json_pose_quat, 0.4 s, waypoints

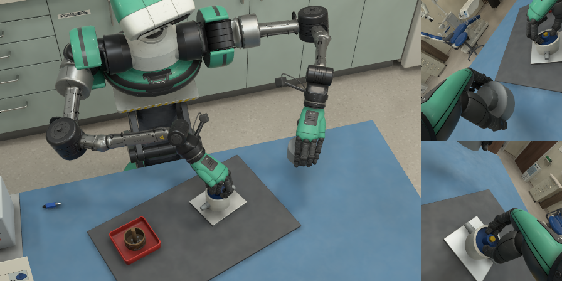R 535 88 937, 2 2 -100, 69 72 2, 22, tips 15 29 124, 24 65 126, 6 67 125, -10 42 57, -22 42 51. L 519 337 1014, 0 -1 -100, -89 46 -1, 79, tips 15 1 125, 21 -97 127, 4 -89 126, -12 -92 122, -27 -93 108. Base. Camera 1546 -167 2294, -65 15 -74, 24 97 -1
{"right": {"position": [0.535, 0.088, 0.937], "rotation": [0.005, 0.373, 0.928, 0.010], "gripper": 0.022, "thumb": [0.015, 0.029, 0.124], "index": [0.024, 0.065, 0.126], "middle": [0.006, 0.067, 0.125], "ring": [-0.010, 0.042, 0.057], "little": [-0.022, 0.042, 0.051]}, "left": {"position": [0.519, 0.337, 1.014], "rotation": [0.003, 0.521, -0.853, 0.007], "gripper": 0.079, "thumb": [0.015, 0.001, 0.125], "index": [0.021, -0.097, 0.127], "middle": [0.004, -0.089, 0.126], "ring": [-0.012, -0.092, 0.122], "little": [-0.027, -0.093, 0.108]}, "base": [0.000, 0.000, 0.000]}

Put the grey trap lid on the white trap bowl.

{"right": {"position": [0.535, 0.088, 0.944], "gripper": 0.028, "thumb": [0.015, 0.025, 0.125], "index": [0.024, 0.068, 0.126], "middle": [0.006, 0.068, 0.125], "ring": [-0.010, 0.041, 0.064], "little": [-0.021, 0.039, 0.058]}, "left": {"gripper": 0.065, "thumb": [0.016, -0.017, 0.126], "index": [0.020, -0.091, 0.128], "middle": [0.005, -0.082, 0.125]}}
